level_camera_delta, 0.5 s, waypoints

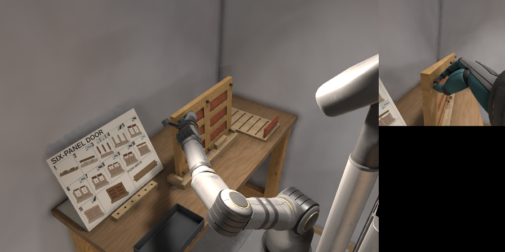R -33 674 1017, -43 64 63, 58 -34 74, 3, tips 13 28 104, 14 49 105, 5 38 53. Base. Camera 979, 0 56 83, 100 0 0

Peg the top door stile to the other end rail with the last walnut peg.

R503501497500500500512t500489500i499511500m500500502 B500500500
